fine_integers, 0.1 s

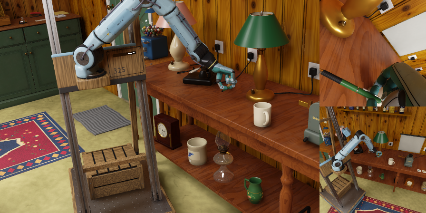R 478 565 891, 40 1 -91, 13 99 6, 0, tips 17 35 107, 19 55 108, 6 44 65, -10 43 57, -22 41 52. Camera 2133 -205 1576, -90 23 -38, 28 96 -8
47787,56534,89073,1899,27198,494,0,1733,3515,10650,1909,5547,10810,627,4449,6451,-979,4259,5733,-2193,4147,5223

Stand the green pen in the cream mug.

51977,58466,92656,1036,25145,646,0,1815,3989,10441,1963,5174,10661,626,4452,6443,-983,4273,5703,-2166,4157,5235
